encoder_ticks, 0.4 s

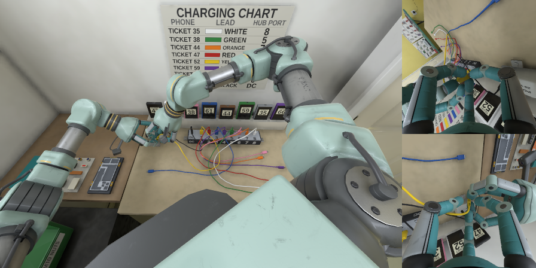R joints 95 45 -105 121 89 -61 73, 490 -113 138, 30 38 -88, 84 34 43, 25, tips 0 -21 147, 18 10 146, -18 10 147. L joints 62 4 -55 57 135 -109 -44, 499 -102 107, -44 -65 -62, 34 51 -79, 10, tips 0 10 132, 13 -6 133, -13 -7 133. Torso joints 487. Base. Head -33 50. Camera 92 -44 597, 54 -35 -77, -54 -84 0
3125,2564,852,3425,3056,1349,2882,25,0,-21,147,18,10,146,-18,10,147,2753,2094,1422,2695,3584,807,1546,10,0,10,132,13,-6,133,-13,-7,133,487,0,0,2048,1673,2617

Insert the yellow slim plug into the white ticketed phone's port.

3124,2564,852,3426,3055,1350,2882,16,0,-15,147,14,8,146,-14,8,147,2753,2095,1422,2694,3584,807,1546,0,0,10,133,6,-6,129,-6,-6,128,487,0,0,2048,1674,2617
